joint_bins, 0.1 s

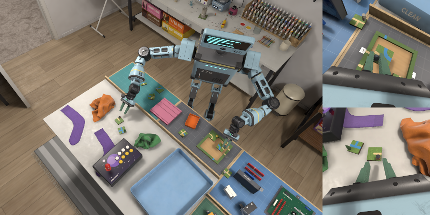R joints 54 79 -51 87 -136 34 52, 541 -629 64, 67 -27 -70, -37 -93 1, 36. L joints 84 44 -75 98 -139 56 46, 627 203 79, 63 -18 -75, -26 -97 1, 15. Torso joints 442. Base. Camera 1467 -159 1624, -56 -10 -83, -25 97 5

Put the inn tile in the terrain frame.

131 123 128 121 132 128 121 83 128 128 128 127 129 127 127 0 128 128 128 128
